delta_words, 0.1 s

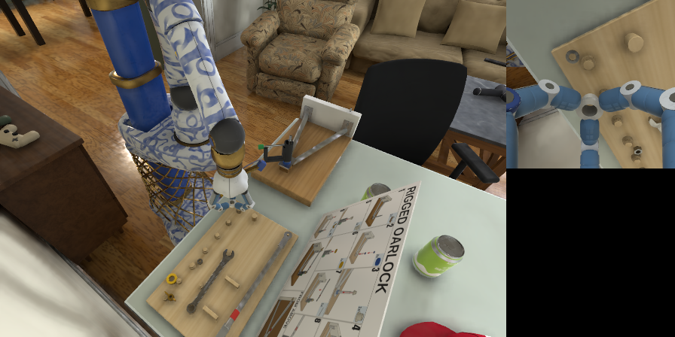R -47 592 403, 0 100 1, 2 1 -100, 19, tips 0 -18 132, 14 9 131, -16 8 132. Base. Camera 1407, 1 74 67, 100 -2 0

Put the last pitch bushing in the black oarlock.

R right 12 up 49 away 11 ccw 6 close 15t500503497i495497497m505497497
